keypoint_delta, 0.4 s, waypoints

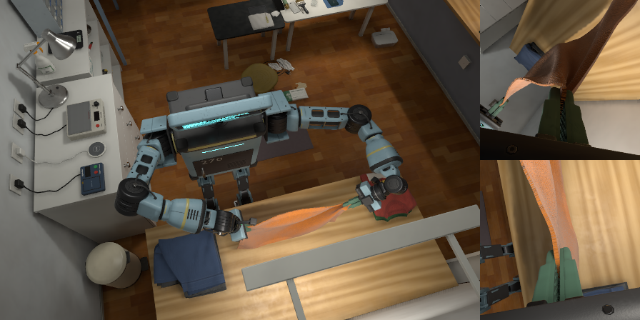R 23 1277 317, 44 89 11, 24 0 -97, 3. L 432 1281 412, -72 67 -17, 56 42 -72, 3. Base. Camera 2414, 0 90 44, 100 1 0

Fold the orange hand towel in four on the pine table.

R500501504499500497497500505 L500501505502502507504502494 B500500500
